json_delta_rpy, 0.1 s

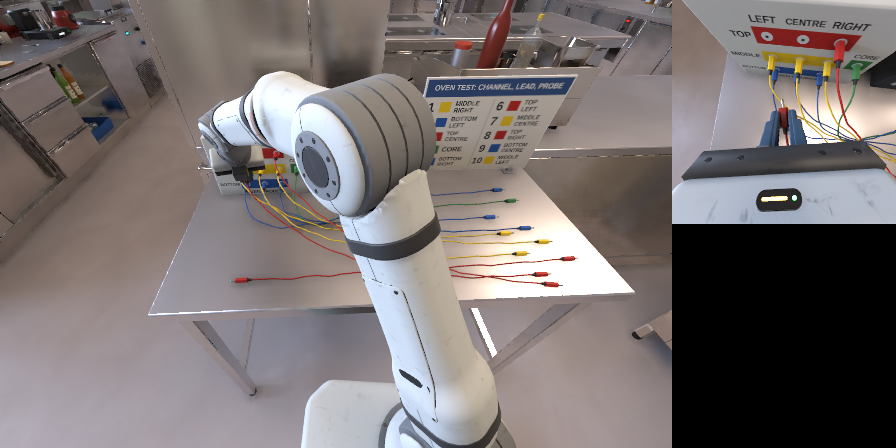R 582 422 162, 49 17 -86, 31 -95 -1, 12. Base. Head 3 46. Camera 4 154 591, 70 4 -72, 5 -100 0

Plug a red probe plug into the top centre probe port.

{"arm": {"position": {"x": 12.0, "y": -2.1, "z": 1.8}, "rotation": {"roll": 0.0, "pitch": 0.1, "yaw": -2.9}, "grip": 0.00}}
